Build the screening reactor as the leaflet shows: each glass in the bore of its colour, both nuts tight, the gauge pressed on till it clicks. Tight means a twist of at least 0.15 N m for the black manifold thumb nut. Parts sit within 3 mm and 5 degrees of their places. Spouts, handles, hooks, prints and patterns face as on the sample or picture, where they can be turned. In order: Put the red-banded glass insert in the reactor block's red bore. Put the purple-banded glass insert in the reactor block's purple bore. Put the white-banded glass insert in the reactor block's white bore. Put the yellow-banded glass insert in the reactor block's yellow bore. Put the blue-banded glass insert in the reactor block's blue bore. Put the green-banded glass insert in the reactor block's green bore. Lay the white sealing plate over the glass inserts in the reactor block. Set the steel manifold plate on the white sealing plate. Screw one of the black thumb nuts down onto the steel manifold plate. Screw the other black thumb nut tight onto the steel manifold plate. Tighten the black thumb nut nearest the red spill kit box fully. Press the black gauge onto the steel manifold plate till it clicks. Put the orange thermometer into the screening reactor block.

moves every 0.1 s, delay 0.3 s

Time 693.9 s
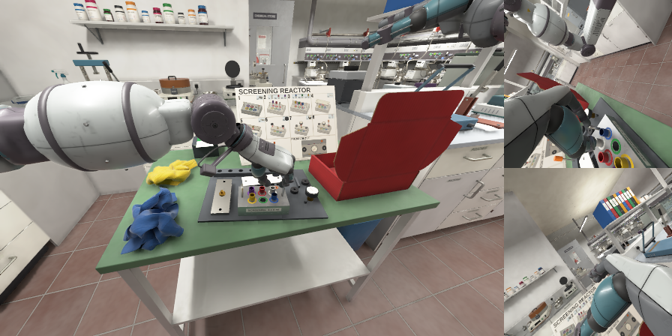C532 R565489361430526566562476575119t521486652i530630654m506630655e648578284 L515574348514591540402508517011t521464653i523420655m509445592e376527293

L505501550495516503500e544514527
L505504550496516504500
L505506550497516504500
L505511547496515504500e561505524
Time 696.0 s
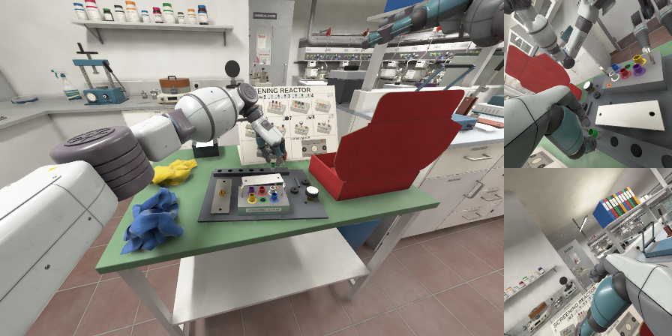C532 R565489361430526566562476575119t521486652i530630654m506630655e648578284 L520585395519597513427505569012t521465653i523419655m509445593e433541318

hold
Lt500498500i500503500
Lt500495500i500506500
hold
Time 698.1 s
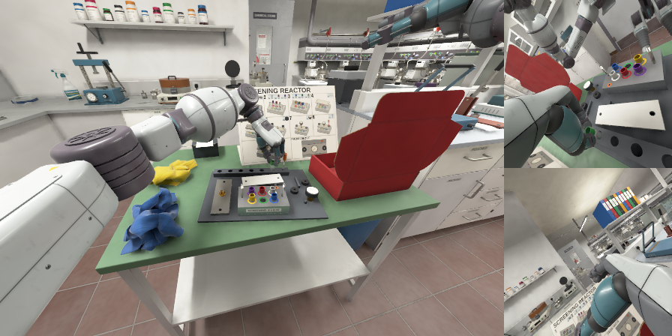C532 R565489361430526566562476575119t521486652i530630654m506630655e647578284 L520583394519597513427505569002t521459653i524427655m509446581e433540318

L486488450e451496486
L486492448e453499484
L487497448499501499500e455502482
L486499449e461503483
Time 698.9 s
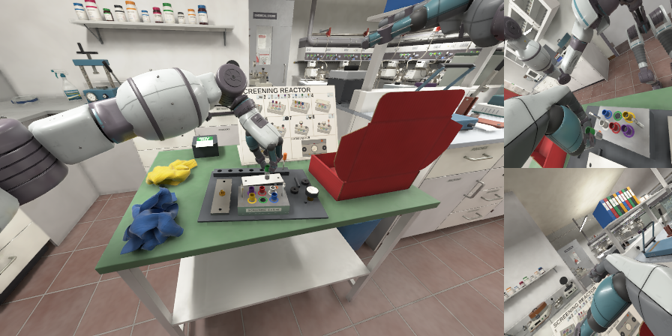C532 R565489361430526566562476575119t521486652i530630654m506630655e647578284 L510570358518597514427504569002t521459653i524427655m509445579e397535307

L499513498
L500505500
hold
hold
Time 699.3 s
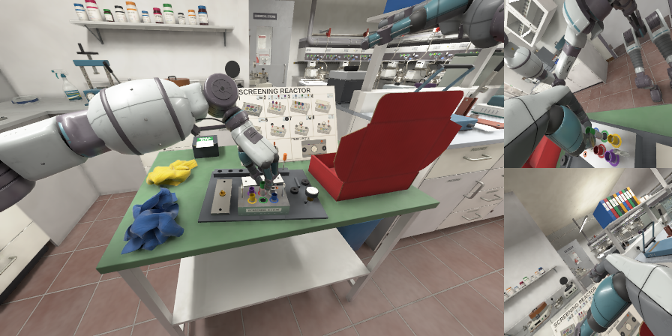C532 R565489361430526566562476575119t521486652i530630654m506630655e648578284 L507575346519597514428504569002t521459653i524427655m509445579e388539302

hold
hold
hold
L501501500499500501500
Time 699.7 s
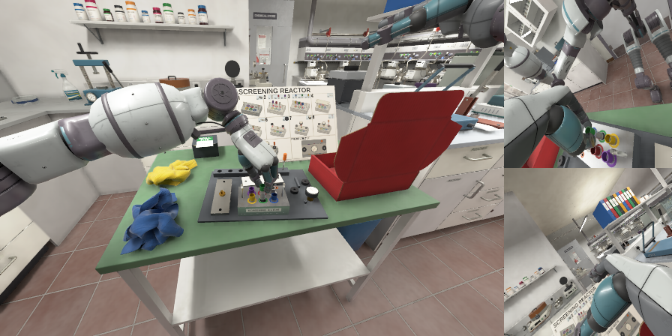C532 R565489361430526566562476575119t521486652i530630654m506630655e648578284 L507576345519597513428505569002t521459653i524427655m509445579e387540302

L503502500498500503500
L503503500498500503500
hold
L500501500
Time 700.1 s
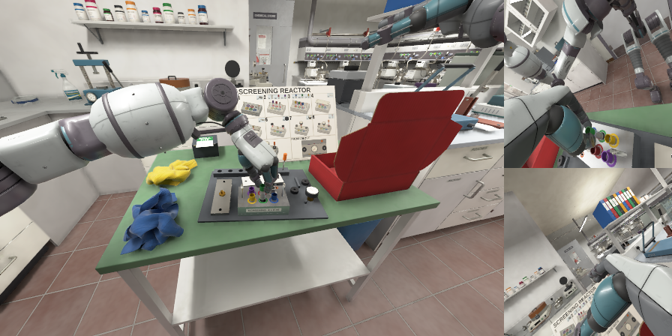C532 R565489361430526566562476575119t521486652i530630654m506630655e648578284 L507576345518598512428505569002t521459653i524427655m509445579e388540302

L500503500
L500505500
L500506500
L500506500
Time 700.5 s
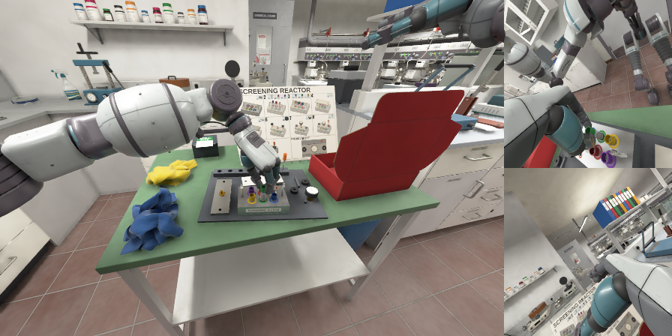C532 R565489361430526566562476575119t521486652i530630654m506630655e647578284 L507577345516598511428504569002t521459653i524427655m509445579e390539303

L500506499
L500505500
L500505500e500499500
L500506500
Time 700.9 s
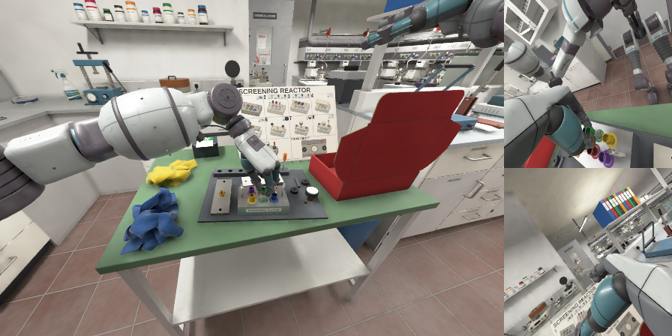C532 R565489361430526566562476575119t521486652i530630654m506630655e647578284 L507580345516598510428504569002t521459653i524427655m509445579e389541303

L500505500
L500506500
L500506500
L500506500t502491497i501509497m500499499
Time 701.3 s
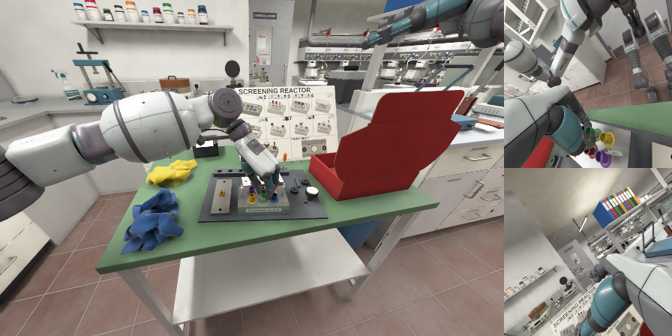C532 R565489361430526566562476575119t521486652i530630654m506630655e647578284 L507582345516598511428504569002t521459653i524427655m509445579e389541303

Lt501497499i501504499m500500499
Lt500501500i500499500m500501500
Lm500501501
Li500499500
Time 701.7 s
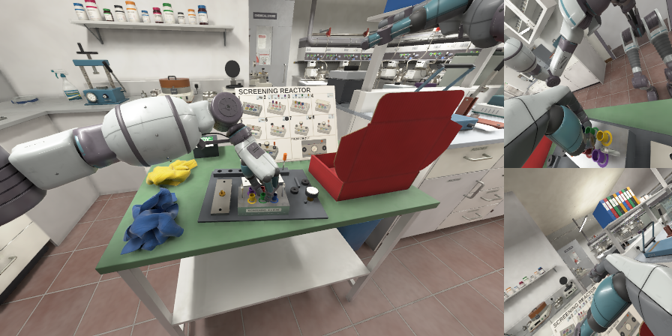C532 R565489361430526566562476575119t521486652i530630654m506630655e647578284 L507585345516598511428504569003t521459653i524427655m509444579e389543303

Lt500501500
Lt500503500i500498500
Lt500504500i499497500
Lt500502500i499497500m500500501
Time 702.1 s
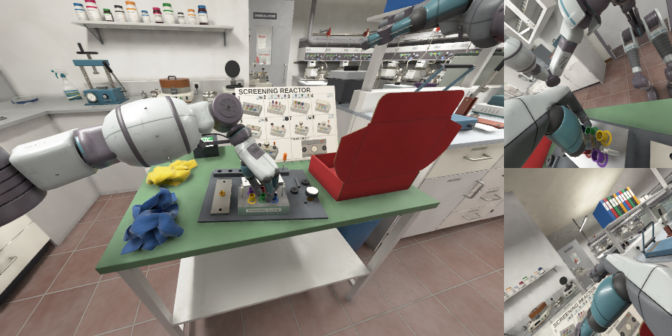C532 R565489361430526566562476575119t521486652i530630654m506630655e648578284 L507585345516598511428504569005t521460653i524425655m509445580e389543303

Lt501500500m500502504
Lt500499500m500501508
Lm500499506
Lm500500504
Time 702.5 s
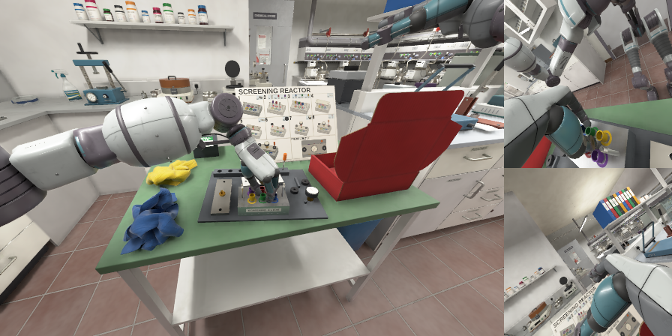C532 R565489361430526566562476575119t521486652i530630654m506630655e648578284 L507585345516598511428504569010t521464653i523422655m509445580e389543303

Lm500500503
hold
Lm500500503
L500495500m499500503
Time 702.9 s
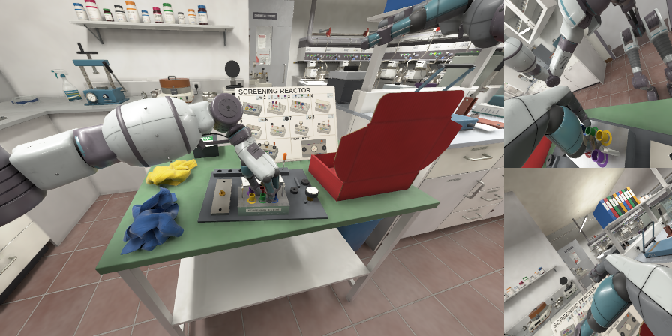C532 R565489361430526566562476575119t521486652i530630654m506630655e648578284 L507585345516598511428504569009t521463653i523421655m509446588e389543303

L500488500
L500485500m500499502
L500486500e500491500
L500492500e500492500
L500497500
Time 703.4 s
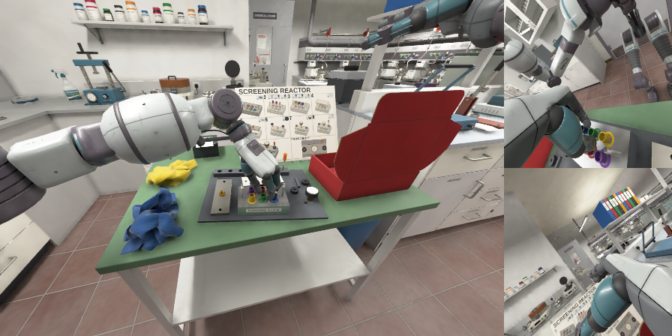C532 R565489361430526566562476575119t521486652i530630654m506630655e648578284 L507582345516598511428504569009t521463653i523421655m508446592e389542303

hold
hold
hold
Lt500504501i500493501m499500504
Lt500519503i501479503m499496523
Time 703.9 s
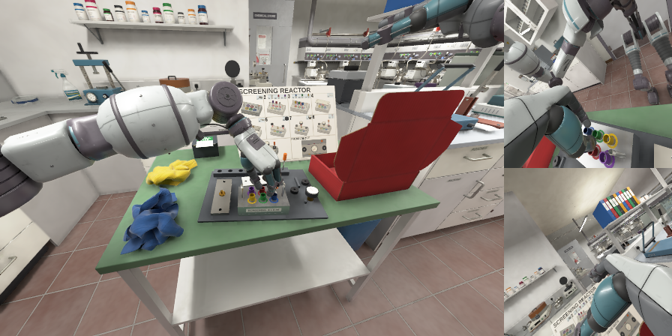C532 R565489361430526566562476575119t521486652i530630654m506630655e648578284 L507579345516598511428504569009t521463653i523421655m509446593e389539303

Lt500534502i504467502m497471550
Lt501538499i508464498m500444552
Lt500532496i509471496m500441533
Lt500519496m503461510
Lm502475501
